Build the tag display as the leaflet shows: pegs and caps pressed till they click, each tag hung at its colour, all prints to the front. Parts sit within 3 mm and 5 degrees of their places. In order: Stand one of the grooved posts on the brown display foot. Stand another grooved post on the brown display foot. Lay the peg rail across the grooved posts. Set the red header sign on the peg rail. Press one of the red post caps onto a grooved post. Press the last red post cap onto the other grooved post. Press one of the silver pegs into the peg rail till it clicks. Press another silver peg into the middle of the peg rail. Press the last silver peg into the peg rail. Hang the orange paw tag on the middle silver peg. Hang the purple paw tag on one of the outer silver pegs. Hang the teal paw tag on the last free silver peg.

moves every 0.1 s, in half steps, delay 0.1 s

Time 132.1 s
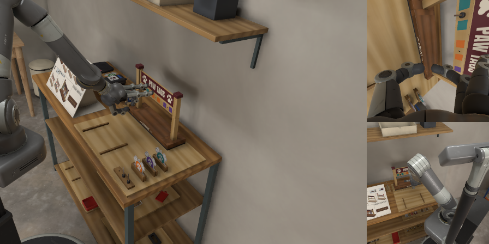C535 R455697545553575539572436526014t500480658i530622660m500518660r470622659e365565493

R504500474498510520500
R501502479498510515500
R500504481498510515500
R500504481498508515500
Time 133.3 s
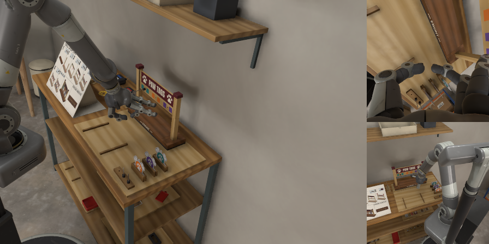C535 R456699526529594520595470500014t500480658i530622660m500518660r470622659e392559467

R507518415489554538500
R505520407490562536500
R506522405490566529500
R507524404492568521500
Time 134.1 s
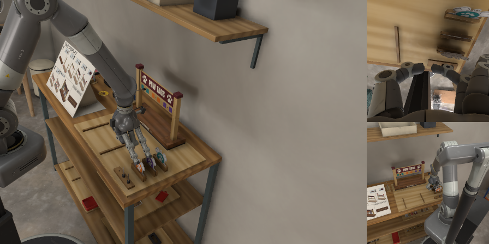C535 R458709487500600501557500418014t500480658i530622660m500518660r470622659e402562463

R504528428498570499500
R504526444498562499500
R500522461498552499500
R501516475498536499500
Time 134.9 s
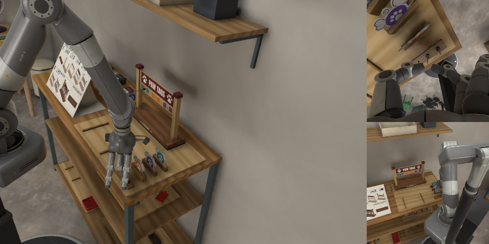C535 R458717469500600501494501400014t500480658i530622660m500518660r470622659e407564464

R502506501
R502514501
R502524501e522512499
R502530501
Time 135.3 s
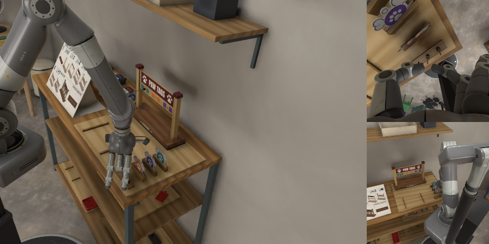C535 R459719470500600500495500400014t500480658i530622660m500518660r470622659e409565464

R503534499
R502534501
R500530500
R500522500
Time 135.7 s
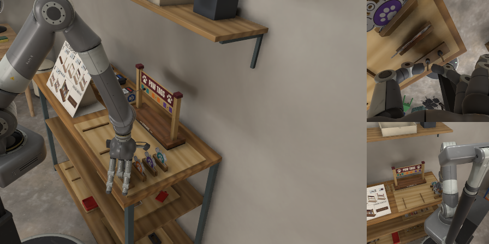C535 R459727470500600500495500400014t500480658i530622660m500518660r470622659e415569466

R500512500
R500506500
hold
hold
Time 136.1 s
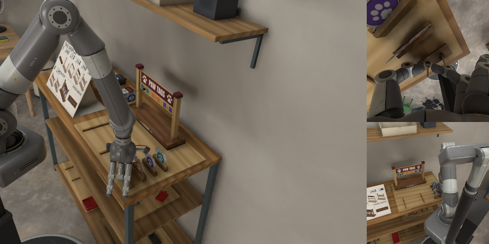C535 R459729470500600500495500400014t500480658i530622660m500518660r470622659e417571466

hold
Rt500505500i500503497m500495500r500503497
hold
Rm500495500
Rt500504500m500495500r500503497
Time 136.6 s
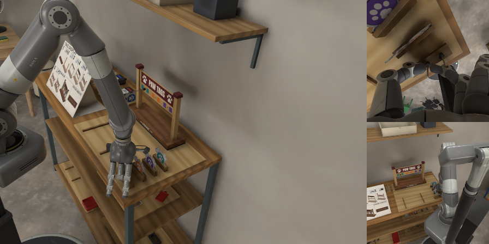C535 R459729470500600500495500400006t500484658i530621660m500513660r470621660e417571466

Rt500503500m500495500
Rt500504500m500495500
Rt500503498i500503497m500493496r500503497
Rt500512491i500500499m500479484r500500499
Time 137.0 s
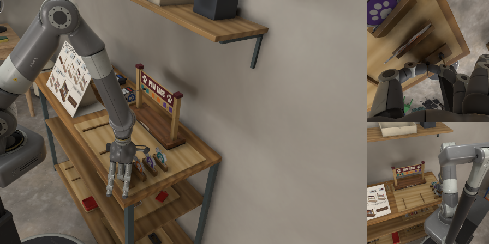C535 R459729470500600500495500400000t500487658i530621660m500510661r470620661e417570466

Rt500521484i500497503m500467472r500497502
Rt500523482i500494505m500465469r500495504
Rt500523483i500494505m500464469r500495504
Ri500493505r500497502
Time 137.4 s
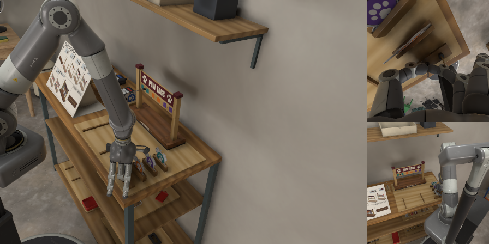C535 R459729469500600500495500400000t500488656i530615666m500509659r470612668e417571466

Ri500495504r500497502
Ri500496503
Rr500496502
hold
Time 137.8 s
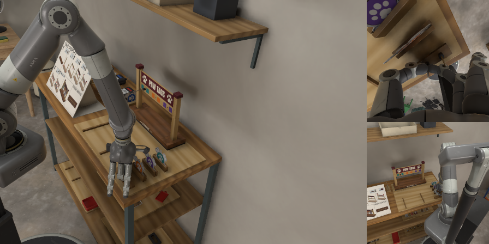C535 R459729469500600500495500400000t500489657i530609670m500509659r470607671e417571466

Rr500496502
Rt500512492m500479486r500500501
Rt500499500m500499500r500502499
Rt500498500m500501500
Rt500497500m500502500
Rt500497500m500503500
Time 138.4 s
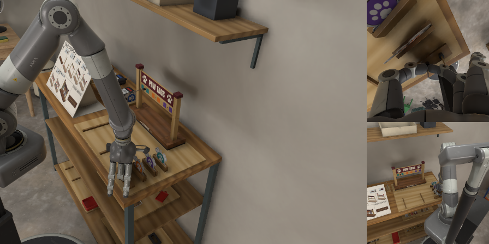C535 R459729470500600500495500400001t500486657i530608670m500510660r470607671e417571466

Rt500493500i500505497m500507500r500506496
Ri500507495m500507500r500511492
Rt500496500r500512491
Ri500506496r500511491
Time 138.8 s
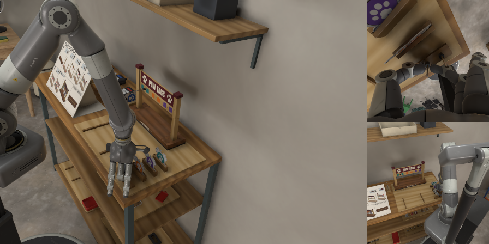C535 R459729470500600500495500400013t500480657i530612667m500517660r470614666e417571466

Rt500500501i500506495
Rr500505496
Ri500505496
Ri500505496r500501499
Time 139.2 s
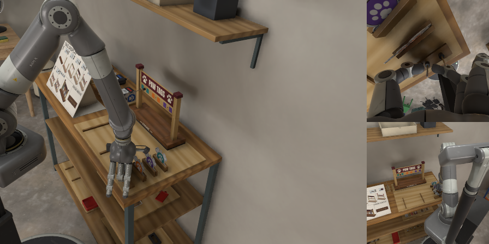C535 R459729470500600500495500400015t500480658i530616664m500518660r470624657e417571466

R498500499i500505496
R497500501i500505495r500500499
Ri500505496r500503497
Ri500505496r500503497
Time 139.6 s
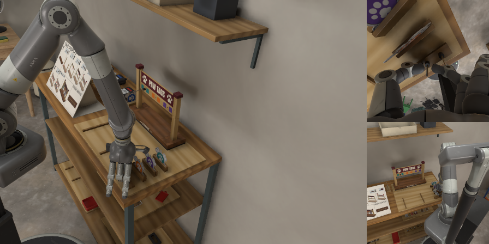C535 R459729470500600500495500400015t500480658i530620661m500518660r470621661e417570466

Rr500503497
Ri500503497r500503497
Ri500501499r500503497
Rr500503497
Rt500505500m500495500r500505495
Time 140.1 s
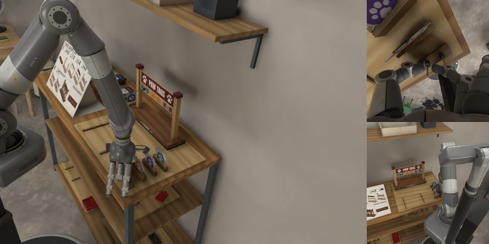C535 R459729470500600500495500400015t500480658i530625657m500518660r470619662e417570466

hold
Rt500505500
Rt500504500m500495500
Rt500504500m500495500
Rt500504500m500495500
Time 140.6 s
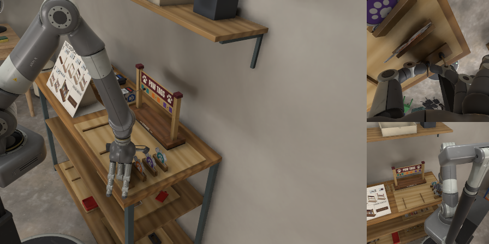C535 R459729470500600500495500400003t500486658i530625657m500512660r470619662e417570466

Rt500499500m500499500
Rt500508494i500496503m500485491r500504497
Rt500517487i500493506m500472478r500501500
Rt500524481i500493506m500465468r500496503
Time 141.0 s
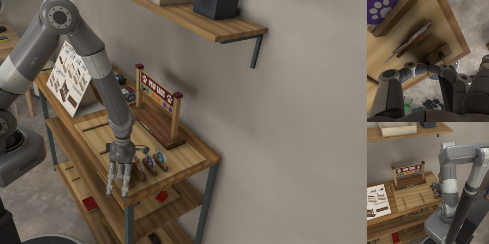C535 R459729470500600500495500400000t500487657i530622659m500509659r470620661e417570466

Ri500492506m500466470r500492506
Rt500524482i500492506m500464469r500492506
Ri500492506r500496503
Ri500492505r500499501
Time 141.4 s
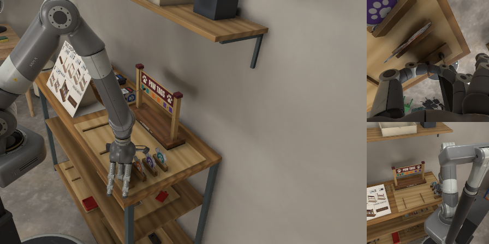C535 R459729469500600500495500400000t500489657i530613666m500509659r470609670e417570466

Rt500523482i500492505
Ri500492505m500463468r500499500
Ri500492505
Rt500512492i500498501m500478486
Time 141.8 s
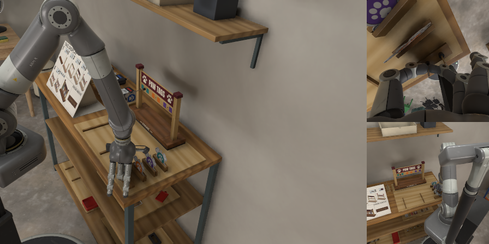C535 R459729470500600500495500400000t500489657i530604672m500509659r470607670e417570466

Rt500501500i500504497m500499500r500500501
Rt500498500m500501500r500499501
Rt500497500m500502500
Rt500496499m500503499r500501500
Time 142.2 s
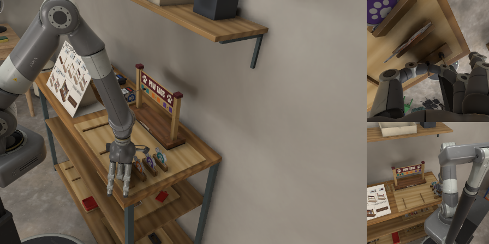C535 R459729470500600500495500400001t500487658i530605671m500511660r470607671e417570466

Rt500493500i500506497m500507500r500506496
Rt500493500i500511493m500507500r500512492
Rt500496501i500513491m500504501
Ri500511491r500508494
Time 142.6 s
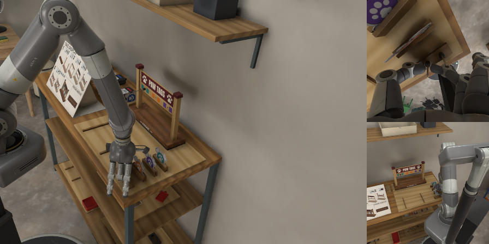C535 R459729470500600500495500400014t500481657i530614666m500517660r470615665e417570466

Ri500507494r500505496
Ri500504496r500505495
Ri500503497r500505495
Ri500505496r500504496
